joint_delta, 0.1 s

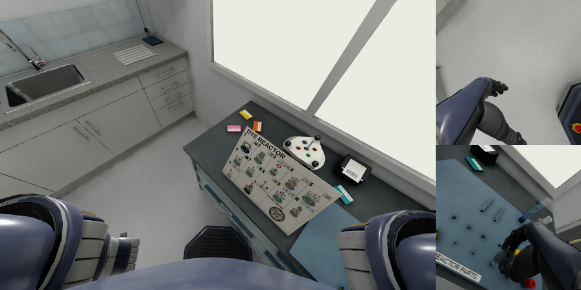R joints 97 36 62 70 4 -100 -106, -107 -577 897, 0 0 -100, 71 -71 0, 20, tips 15 27 124, 24 62 125, 6 62 126, -10 42 57, -22 41 51. L joints 96 17 0 23 -7 -35 -33, 28 467 595, -38 -44 -81, -38 -73 57, 96, tips 15 12 123, 21 -106 124, 4 -106 125, -13 -107 122, -28 -104 102. Torso joints 720. Base. Camera 101 2 1570, 57 2 -82, 4 -100 0

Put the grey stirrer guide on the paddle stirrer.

R398456531605538470552485t500512497i499494498m500494498r500502499l500500500 L500505500490499506502500 T501
